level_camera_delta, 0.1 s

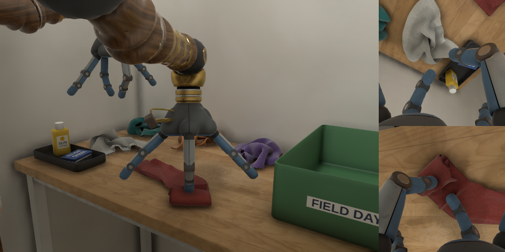R -1 300 668, 0 98 -18, -1 18 98, 30, tips 0 -25 179, 146 0 157, 0 25 179, -146 0 158. L -231 140 993, 0 100 0, 69 0 -72, 41, tips 0 30 179, 146 0 158, 0 -30 179, -144 0 160. Base. Camera 339, 0 25 97, 100 0 0

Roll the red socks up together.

R500487499500500500499t500500500i500500500m500500500r500500500 L500500500500500500499t500500500i500500500m500500500r497500497 B500500500
